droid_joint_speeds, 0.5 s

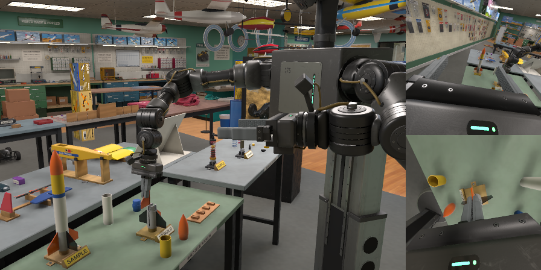R joints 85 36 -117 86 -50 -3 -83, 575 -285 176, 13 12 -98, 69 -73 1, 1. L joints 4 52 26 135 -51 0 -101, 482 313 537, 74 -67 -7, -67 -74 -4, 110. Torso joints 870. Base. Camera 747 910 668, -31 -93 -22, -95 32 0

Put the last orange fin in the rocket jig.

[-0.10, -0.04, -0.01, -0.11, 0.07, 0.00, -0.06, 1.00, 0.00, 0.00, 0.00, 0.00, 0.00, 0.00, 0.00, 0.00, 0.000, 0.000, 0.000, 0.000]
